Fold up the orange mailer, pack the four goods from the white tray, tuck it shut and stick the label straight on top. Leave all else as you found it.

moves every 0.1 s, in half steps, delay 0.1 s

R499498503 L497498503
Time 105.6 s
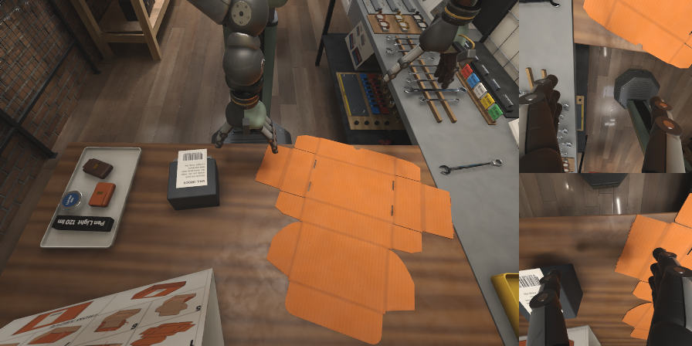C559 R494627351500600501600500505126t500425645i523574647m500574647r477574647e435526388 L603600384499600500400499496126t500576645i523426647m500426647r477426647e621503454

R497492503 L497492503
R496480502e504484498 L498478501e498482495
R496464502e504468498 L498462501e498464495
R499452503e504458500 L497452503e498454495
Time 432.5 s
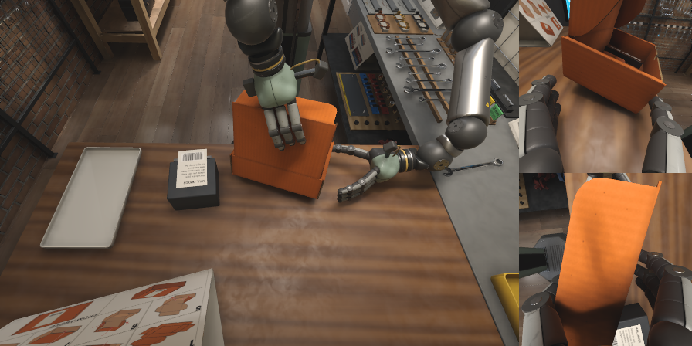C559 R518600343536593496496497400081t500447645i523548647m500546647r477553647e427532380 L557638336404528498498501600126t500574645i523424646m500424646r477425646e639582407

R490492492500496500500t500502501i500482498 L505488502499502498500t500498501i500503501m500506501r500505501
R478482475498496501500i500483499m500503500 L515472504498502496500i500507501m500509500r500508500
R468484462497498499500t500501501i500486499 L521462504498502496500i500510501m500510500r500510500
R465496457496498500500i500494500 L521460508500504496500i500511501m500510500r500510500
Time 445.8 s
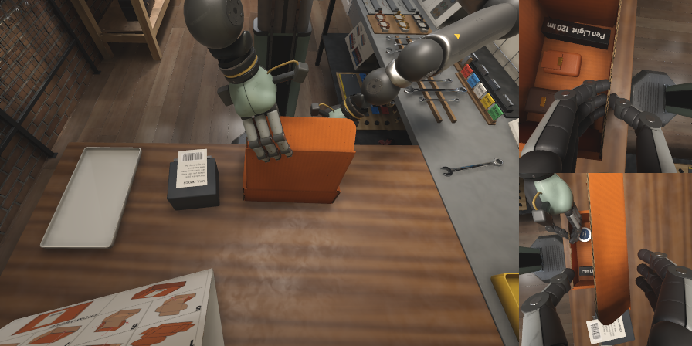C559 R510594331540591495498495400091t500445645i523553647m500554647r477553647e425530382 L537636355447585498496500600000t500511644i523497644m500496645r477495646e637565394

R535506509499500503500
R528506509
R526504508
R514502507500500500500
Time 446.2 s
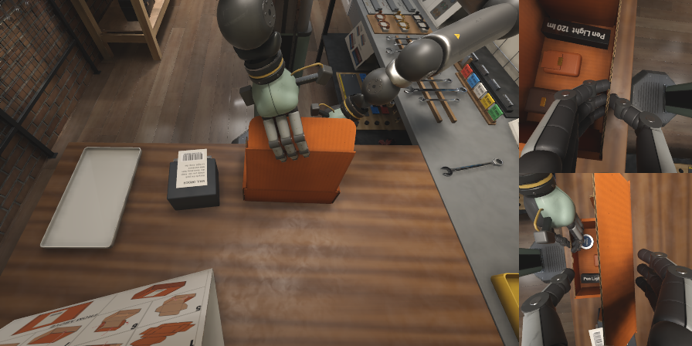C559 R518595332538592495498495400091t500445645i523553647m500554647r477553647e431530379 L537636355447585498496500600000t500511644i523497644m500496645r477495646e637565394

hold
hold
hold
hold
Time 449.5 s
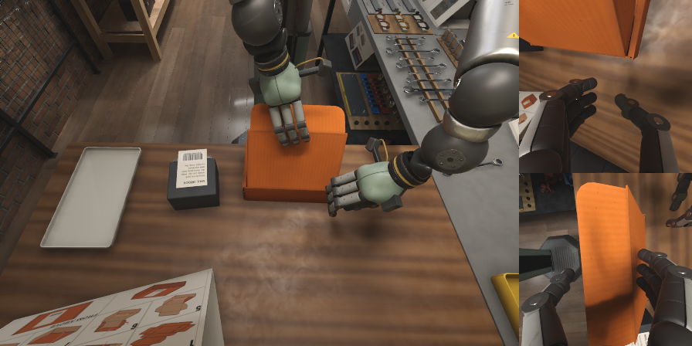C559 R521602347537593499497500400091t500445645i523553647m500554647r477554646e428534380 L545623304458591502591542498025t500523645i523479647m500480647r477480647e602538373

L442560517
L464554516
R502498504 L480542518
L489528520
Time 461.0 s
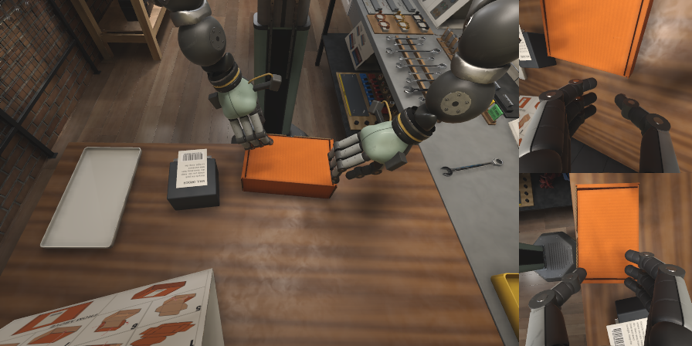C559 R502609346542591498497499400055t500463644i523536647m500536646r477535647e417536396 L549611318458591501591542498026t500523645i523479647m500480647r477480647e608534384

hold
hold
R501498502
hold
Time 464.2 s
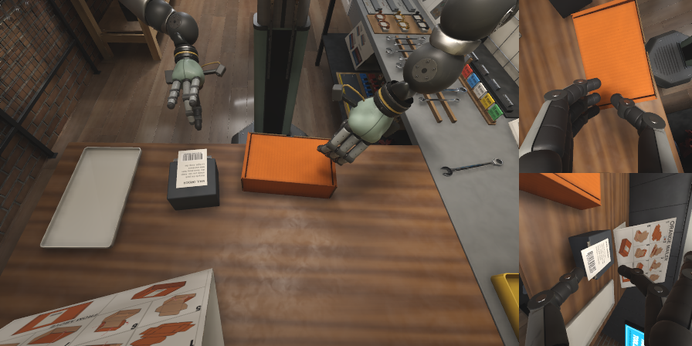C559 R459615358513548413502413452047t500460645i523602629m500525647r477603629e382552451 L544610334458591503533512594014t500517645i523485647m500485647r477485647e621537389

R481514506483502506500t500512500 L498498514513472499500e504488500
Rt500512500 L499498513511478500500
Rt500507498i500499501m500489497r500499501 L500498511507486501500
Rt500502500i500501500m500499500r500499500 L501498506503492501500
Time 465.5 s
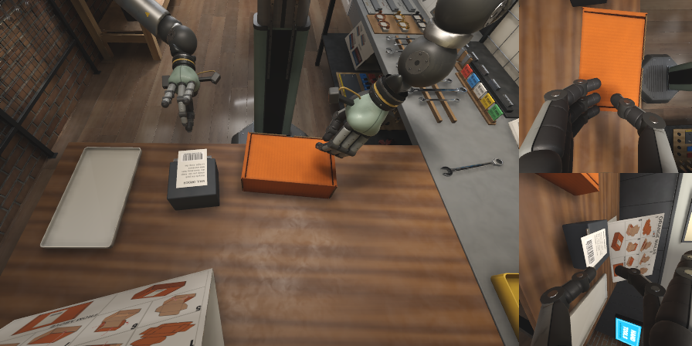C559 R454618359510538408504408462026t500477645i523602630m500521647r477599632e383558451 L543610338458591504509500600014t500517645i523485647m500485647r477485647e622537390

Rr500502498
hold
R502500504497500499500
R503514503493500499500
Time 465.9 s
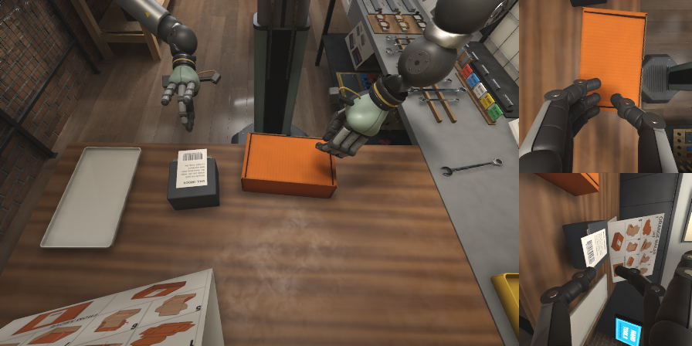C559 R455617359510538408504407462026t500477645i523602630m500521647r477602629e383558451 L543610338458591504509500600014t500517645i523485647m500485647r477485647e622537390

R504530500488500499500
R504544498482500499500
R504550494479500498500
R506548484479500498500
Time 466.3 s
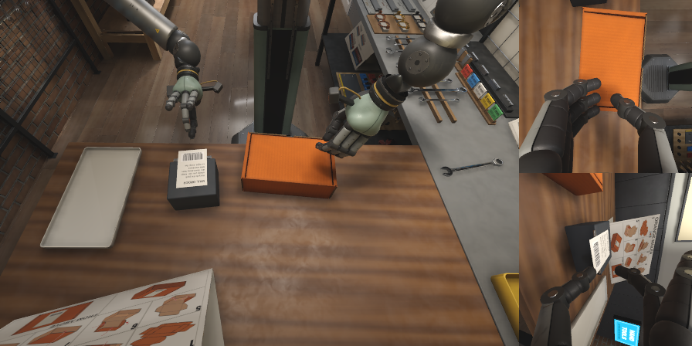C559 R455624359511530405503405470026t500477645i523602630m500521647r477602629e386565448 L543610338458591504509500600014t500517645i523485647m500485647r477485647e622537390

R506538473481500497500
R506522469487500499500
R507506471
R506500473
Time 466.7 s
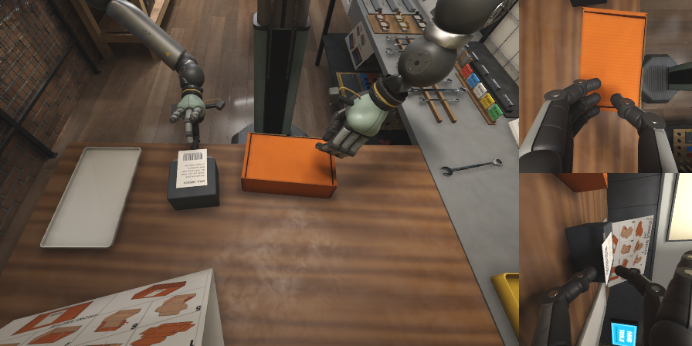C559 R456632354511517402502402483026t500477645i523602630m500521647r477602629e392576443 L543610338458591504509500600014t500517645i523485647m500485647r477485647e622537390

R504498480
R502498490
hold
hold
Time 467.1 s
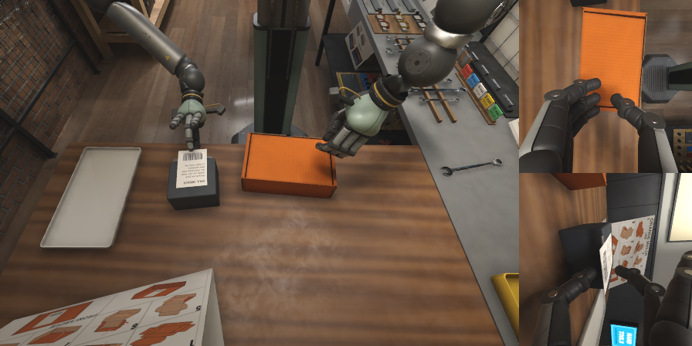C559 R457632349511517402502401483026t500477645i523602630m500521647r477602629e393577441 L543610338458591504509500600014t500517645i523485647m500485647r477485647e622537390

hold
Rt500504500i500501499m500497500
Rt500505500m500495500
Rt500505500m500495500
Rt500505500m500495500
Rt500505500m500495500
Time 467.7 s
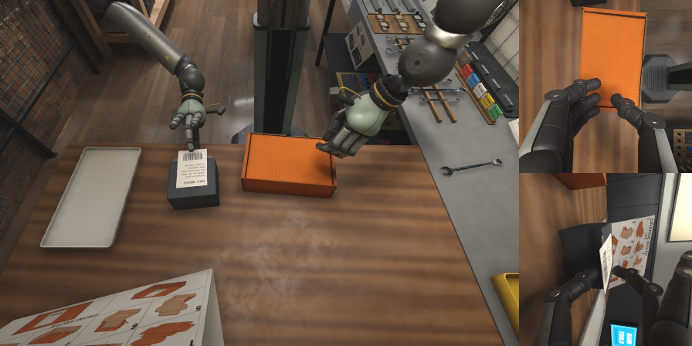C559 R457632349511517402502401483018t500481645i523601630m500517647r477602629e393577441 L543610338458591504509500600014t500517645i523485647m500485647r477485647e622537390

Rt500505500m500495500
Rt500505500m500495500
Rt500505500m500495500
Rt500505500m500494500
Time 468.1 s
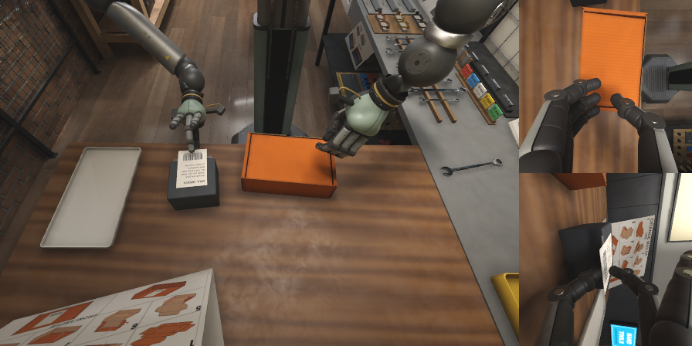C559 R457632349511517402502401483009t500486645i523601630m500513647r477602629e393577441 L543610338458591504509500600014t500517645i523485647m500485647r477485647e622537390

Rt500505500m500494500
Rt500501499m500498499
Rt500504498i500500499m500493497r500499501
Rt500509496i500498502m500486493r500494505
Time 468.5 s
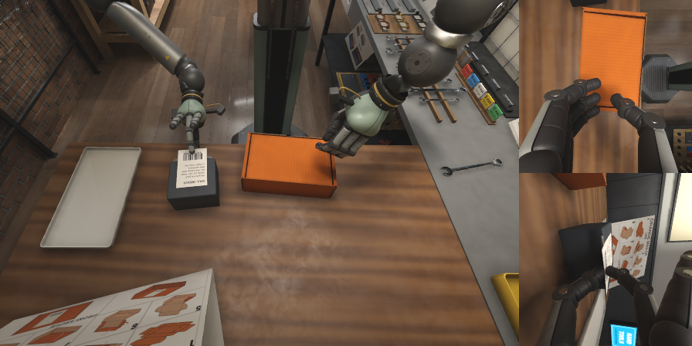C559 R457632349511517402502401483000t500491645i523601630m500507647r477602629e393577441 L543610338458591504509500600014t500517645i523485647m500485647r477485647e622537390

Rt500513494i500495504m500481490
Ri500494505r500494505
R501492502504500500500i500493505r500494505
R501480502513500501500i500493505r500493505
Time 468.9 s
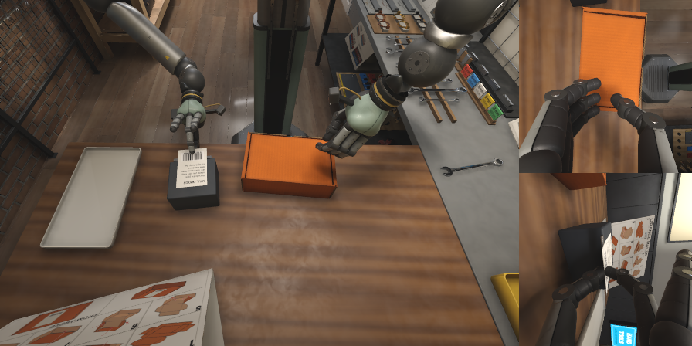C559 R457632349511517402502401483000t500492644i523597634m500506646r477597633e393577441 L543610338458591504509500600014t500517645i523485647m500485647r477485647e622537390

R502470499521500502500r500493505
R501462497523500503500i500495503r500494504e473440503
R501456497519500503500r500494504
R502452499510500502500i500496502
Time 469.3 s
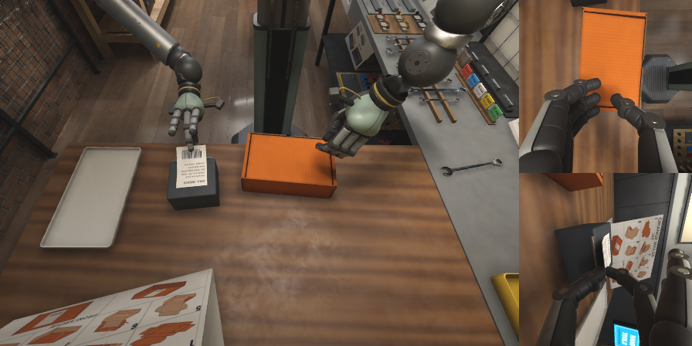C559 R457627348511530405503405470000t500493644i523589640m500505646r477589640e389568442 L543610338458591504509500600014t500517645i523485647m500485647r477485647e622537390

R503448501i500496502
R503442501496498500500i500496502
R517444503491500500500i500496502
R546448505488504499500
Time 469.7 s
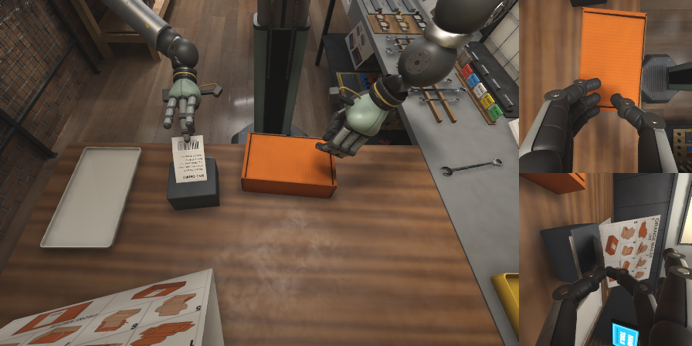C559 R457616347511533406504406467000t500493644i523584642m500505646r477585642e385561445 L543610338458591504509500600014t500517645i523485647m500485647r477485647e622537390

R578460509490506498500i500496502 L503500503
R603478509494508501500
R612496509496510502500
R606506511498510501500e631652461
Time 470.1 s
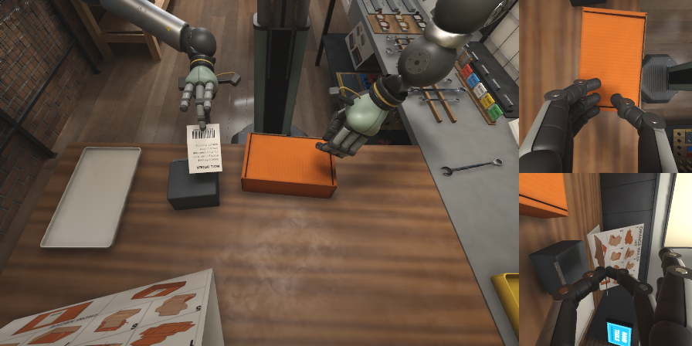C559 R471608348508527404502404473000t500493644i523580644m500505646r477585642e394575434 L543610338458591504509500600014t500517645i523485647m500485647r477485647e622537390

R598506513498510501500e642660519
R599508515497510499500e662660558
R598508513497512499500e674634571
R602508511498512501500e678598569
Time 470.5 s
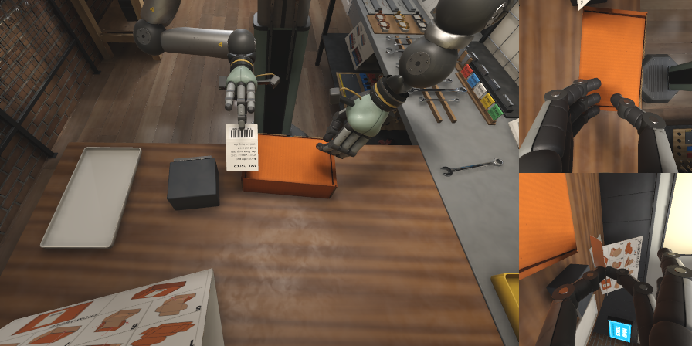C559 R493609350502526403500403474000t500493644i523579645m500505646r477585642e424608435 L543610338458591504509500600014t500517645i523485647m500485647r477485647e623537390

R601508509498510501500e667564565
R587510509500508500500e644540562
R568506509500506500500e612520555
R550502508498504501500e584508545
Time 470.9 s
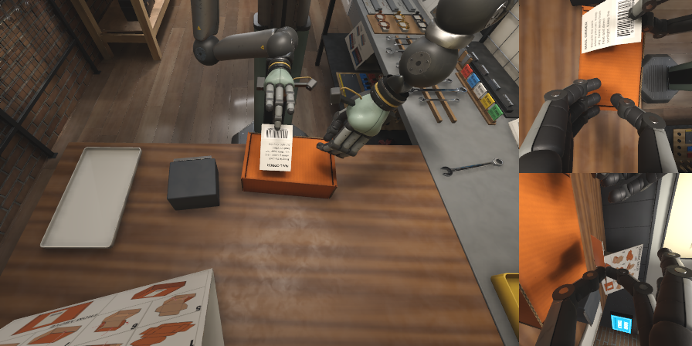C559 R514611352494526404498403474000t500493644i523579645m500505646r477585642e461624450 L543610338458591504509500600014t500517645i523485647m500485647r477485647e622537390

R538502507e566502538
R524502505499502498500e539500522
Re516500506
hold
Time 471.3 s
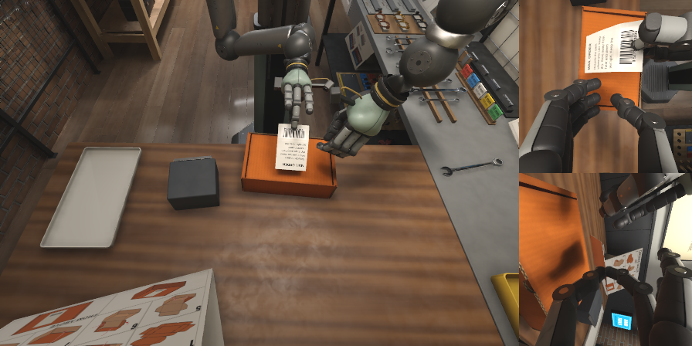C559 R523612353491526404498403474000t500493644i523579645m500505646r477585642e475625459 L543610338458591504509500600014t500517645i523485647m500485647r477485647e622537390

hold
hold
hold
hold
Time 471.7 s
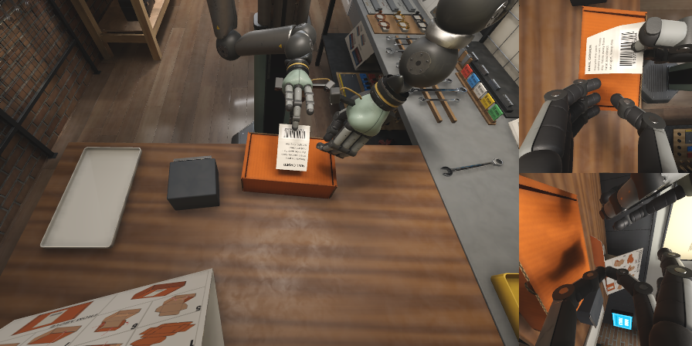C559 R523612353491526404497403474000t500493644i523579645m500505646r477585642e476625459 L543610338458591504509500600014t500517645i523485647m500485647r477485647e622537390

R495498502
hold
R496500502
hold
hold
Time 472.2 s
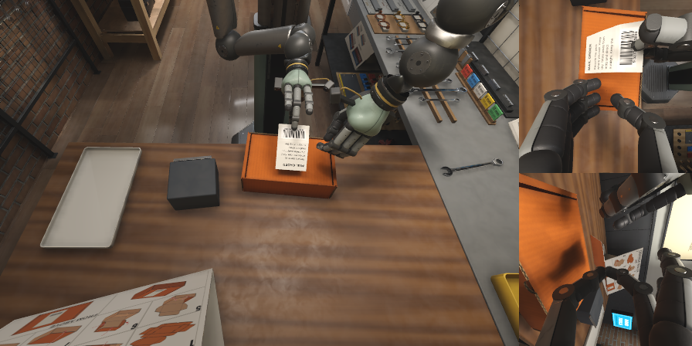C559 R523613353491526404497403474000t500493644i523579645m500505646r477585642e475625459 L543610338458591504509500600014t500517645i523485647m500485647r477485647e622537390

R498510501
R498522501e500500515
R499526503e504500524
R500526504500500500500e506500524
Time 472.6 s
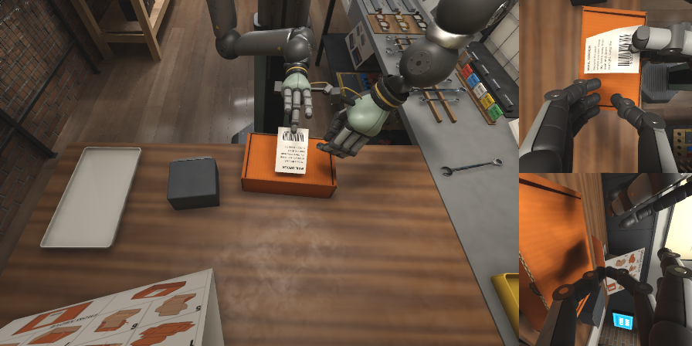C559 R523616353491526404497403474000t500493644i523579645m500505646r477585642e475625461 L543610338458591504509500600014t500517645i523485647m500485647r477485647e622537390

R501526506504500500500e512500527
R499526512508500499500e519498533
R500528515508500499500e513498529
R500528515508500499500
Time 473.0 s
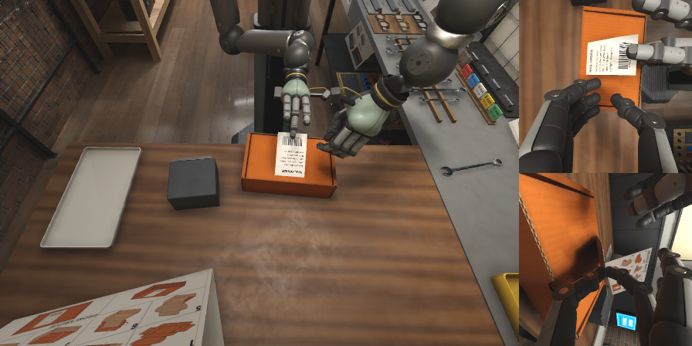C559 R523622354491530405497404471000t500493644i523579645m500505646r477585642e477625467 L543610338458591504509500600014t500517645i523485647m500485647r477485647e622537390

R499522513508500499500
R499516512509500500500
R497510508509500500500
R498504505
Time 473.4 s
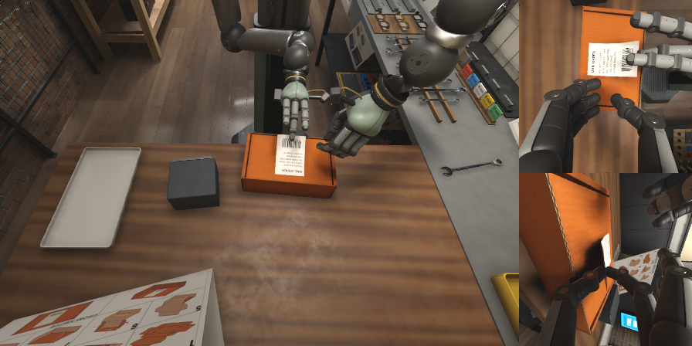C559 R523627357491536407497407464000t500493644i523579645m500505646r477585642e479625471 L543610338458591504509500600014t500517645i523485647m500485647r477485647e622537390

R499500503502500499500
R499498503
hold
hold
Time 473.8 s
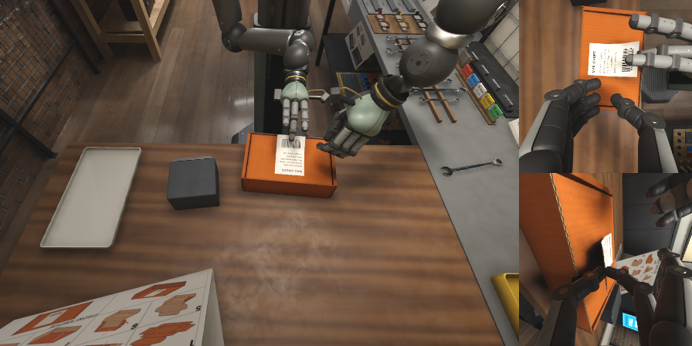C559 R523627357491537408497407463000t500493644i523579645m500505646r477585642e479625471 L543610338458591504509500600014t500517645i523485647m500485647r477485647e622537390

L480508494505502491500
L461522487511502482500e406482461
L444532483517502475500e360468458
L441536481517502470500e327468466
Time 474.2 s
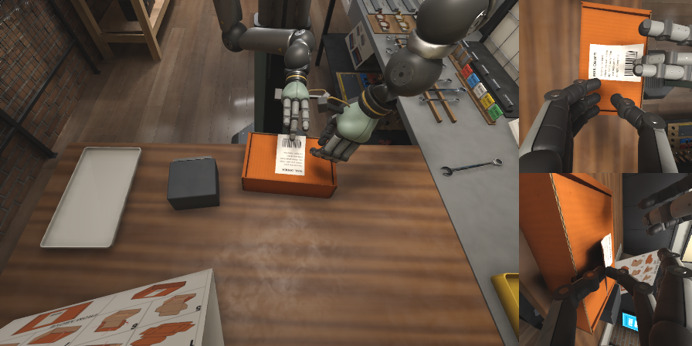C559 R524627357491537408497407463000t500493644i523579645m500505646r477585642e479624471 L539613336465593510510493599014t500517645i523485647m500485647r477485647e613535386

L443534486515504469500e316478482
L447532495511504471500e315492504
L459526506505502476500e360504515
Re498500496 L467518515501502482500e410508514
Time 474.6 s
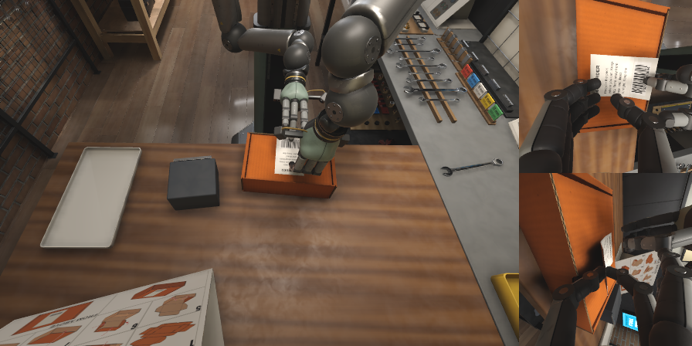C559 R523627357491537408496407463000t500493644i523579645m500505646r477585642e480625471 L527621333486597521510480597014t500516645i523485647m500485647r477485647e575530382

L479518521498502486500
L489516520498502490500
L496510515499502494500
L498512514
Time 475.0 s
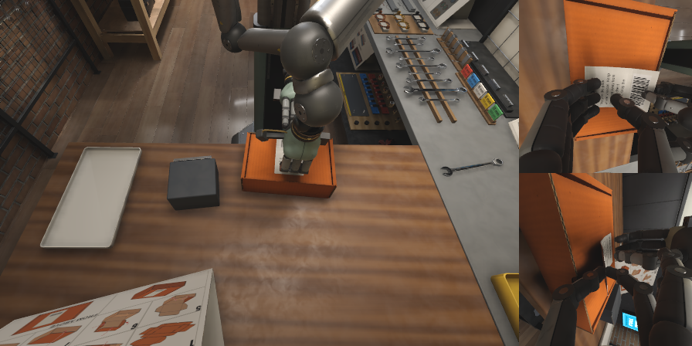C559 R523627357491537408497407463000t500493644i523579645m500505646r477585642e479625471 L523625336496598521509479597014t500516645i523485647m500485647r477485647e562531384

L500514511
L502518505
L500520504
L500518504
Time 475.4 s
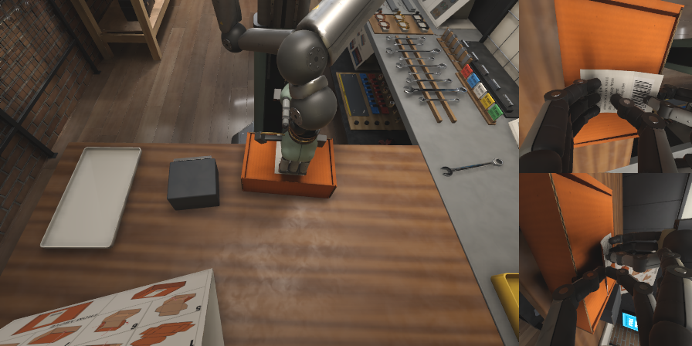C559 R523627357491537408497407463000t500493644i523579645m500505646r477585642e479625471 L523628337497598521509479597013t500516645i523485647m500486646r477487646e562533384

L501522506r500497501
L501524508m500497501r500496502
L500524511m500496502
Li500497502m500495503r500493504
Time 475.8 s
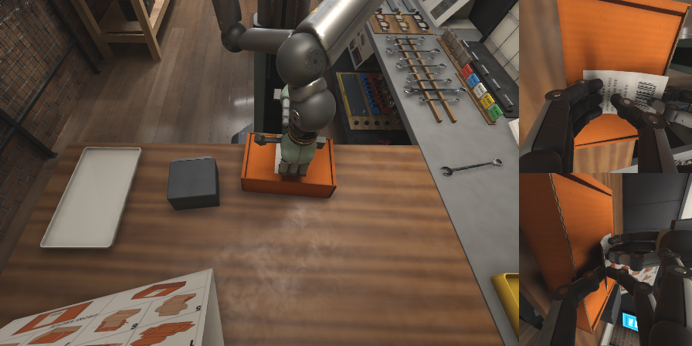C559 R523627357491537408497407463000t500493644i523579645m500505646r477585642e479625471 L522629336497598520509480598010t500516645i523487645m500489645r477489644e561534384

Li500496503m500494503r500492504
Li500495503m500493504r500491505
Ri500499500m500483491 Lm500491504r500490505
Rt500505498m500492496 Lt500501500i500494503r500489505
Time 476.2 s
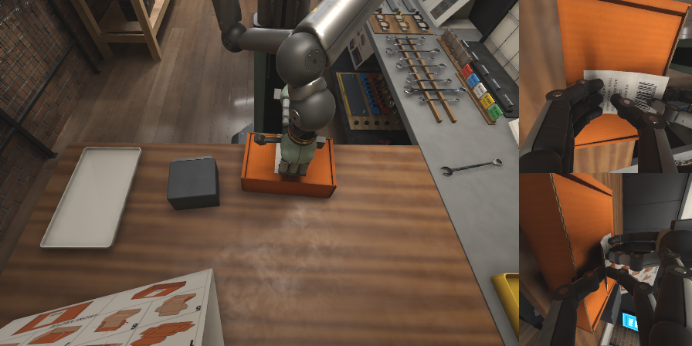C559 R523627357491537408497407463000t500493644i523579645m500505646r477585642e479625471 L522629337497598520509480598010t500516645i523488645m500489645r477490644e561535384

Rt500499500i500501500m500499500 Li500493503m500490504r500488505
Ri500501500m500501500 Lm500489504r500487505
Rt500499500 Li500492504m500488505r500486506
Rt500499500m500501500 Li500492504m500488505r500485506
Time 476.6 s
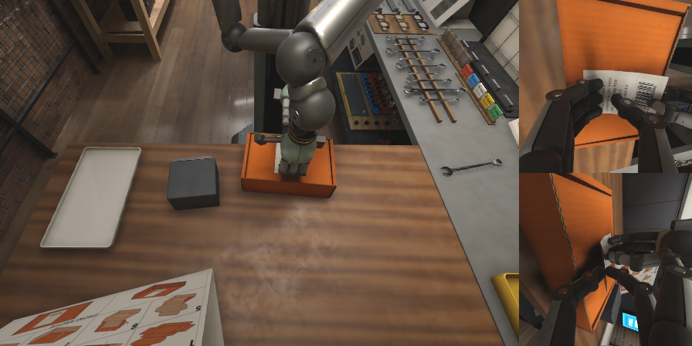C559 R523627357491537408497407463000t500492644i523579645m500507647r477585642e479625471 L522629337497598520509480598011t500517645i523488645m500489645r477489645e561534384

Rt500498500m500502500 L501524508503500501500i500491504m500487505r500484506
Rt500494500i500503499m500506500r500502499 Lt500499500m500487504r500484505
Rt500491500i500512493m500507500r500509494 Li500491503m500487504r500483505
Rt500490500i500516490r500512491 Lm500486504
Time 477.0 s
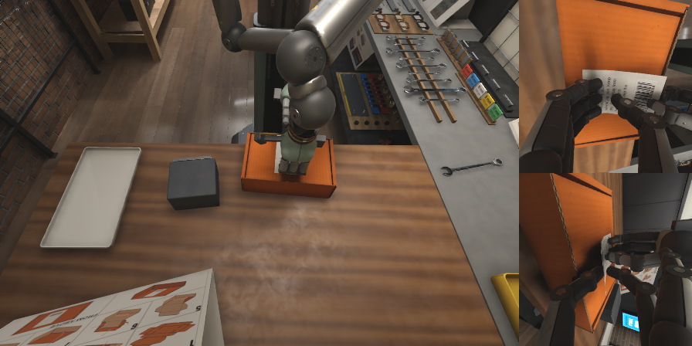C559 R523627357491537408497407463004t500488644i523581644m500510646r477586642e479625470 L522629337497598520509481598012t500517645i523487646m500488646r477488646e561534384

Rt500492500i500514490 Lr500482505
Rt500494500i500511492r500508493 Li500491503m500485504
Ri500508493m500501500r500507494 Li500490503r500481505
Rt500496501i500506495 Lm500485504
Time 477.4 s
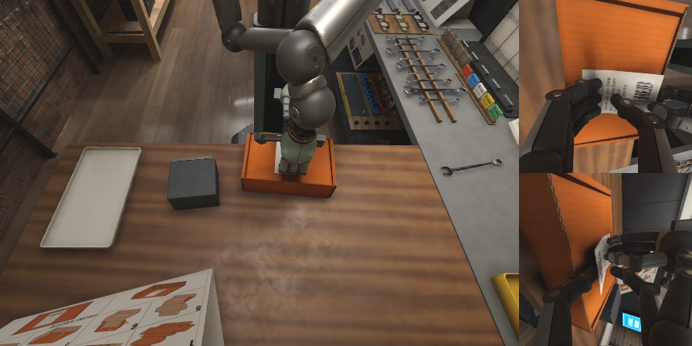C559 R523627357491537407497407463014t500482644i523596634m500514647r477597634e480625470 L522629337497598520509481598012t500516645i523486646m500487646r477488646e561534384

R499500503 Lm500484504r500480506
R501498506r500502499
R500498511t500498501 Lr500480506
R501500517t500500501 Lm500484505r500479506
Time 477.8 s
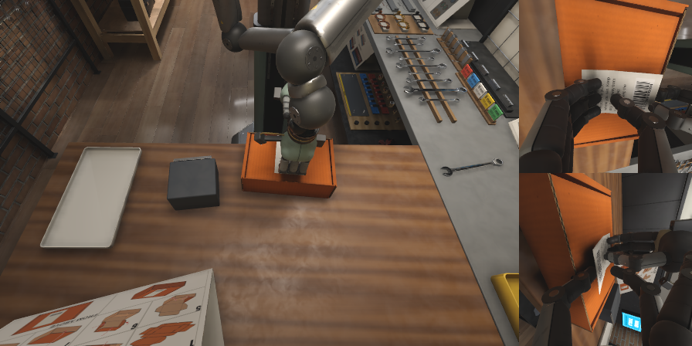C559 R523626357491537407497407463018t500479645i523602629m500515647r477603629e480625470 L522629337497598520509480598012t500516645i523486646m500487646r477487646e561534384

R502500523t500502500 Lm500483505
R502500530t500503499 Li500490504r500478506
R504498533t500504498e506496532 Li500489504m500482505r500477506
R504496538t500505498e514494540
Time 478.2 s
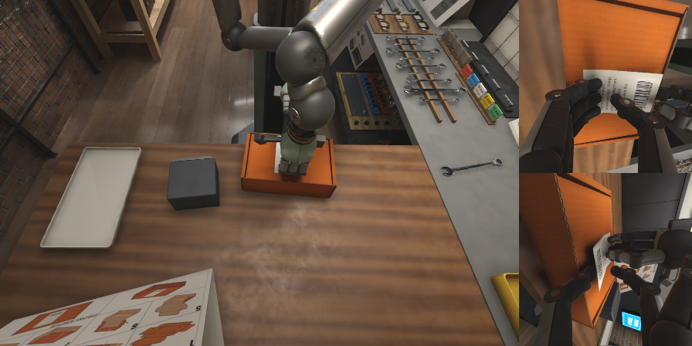C559 R523627360491536407497407464018t500479647i523603629m500515647r477603629e479625472 L522629337497598520509480598013t500516645i523486647m500486646r477487646e561534384

R505496535t500505498e514494540 Li500490503r500477506
R506496532t500506497e511494534 Lm500482505
R503494527t500504498 Li500492502m500486504r500481505
R500498511t500501500
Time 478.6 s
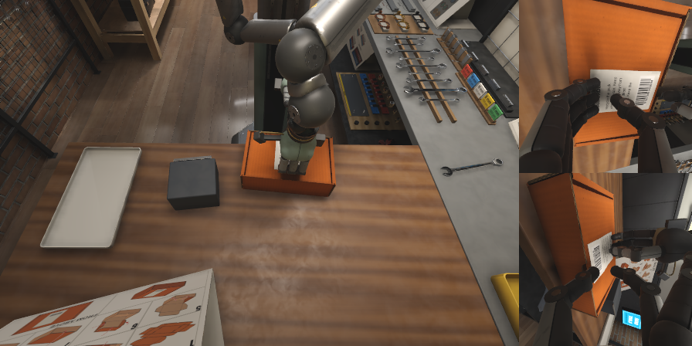C559 R524626366491537407497407463015t500482645i523603629m500515647r477603629e481623480 L522628337497598519509481598015t500516645i523483648m500483647r477484647e561534384

R500500500 Li500495501m500488503r500483504
Lm500489503r500483504
Li500495501r500483505
Lr500483505
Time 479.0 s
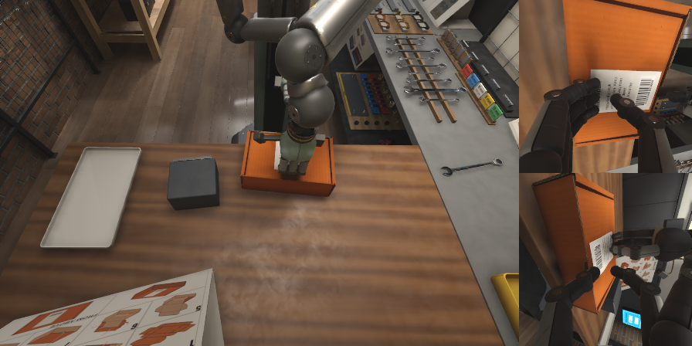C559 R524625368491537408497407463014t500483645i523603629m500515647r477603629e481623482 L522628337497598519509481598015t500516645i523484647m500484647r477484646e561534384

Li500495502m500489504
R501502497 Lr500483505
R502502495 Li500496501
R502502495
Li500496501m500489503r500483505
hold
